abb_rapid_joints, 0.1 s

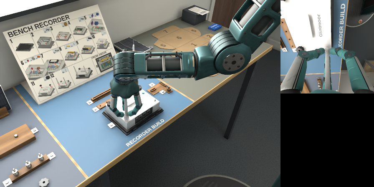R joints -50 19 71 -40 -86 -95, 396 274 891, 0 0 -100, -84 54 0, 17, tips 0 -17 152, 14 8 152, -14 8 153. Torso joints 836. Base. Camera -83 643 1486, 56 -51 -65, -67 -74 1
MoveAbsJ [-50.5,18.9,70.8,-39.6,-85.6,-95.1], vmax, fine, tool0;
g_MoveTo 16.6;
Set_thumb [0.0,-16.9,152.5];
Set_index [14.2,8.2,152.0];
Set_middle [-14.4,8.3,152.6];
Set_torso [835.6];
Set_base [0.0,0.0,0.0];

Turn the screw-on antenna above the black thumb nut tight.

MoveAbsJ [-48.6,12.5,80.0,-32.7,-68.9,-122.7], vmax, fine, tool0;
Set_thumb [0.0,-16.9,152.4];
Set_index [14.1,8.0,152.0];
Set_middle [-13.5,8.1,152.6];
Set_base [0.1,0.0,0.0];
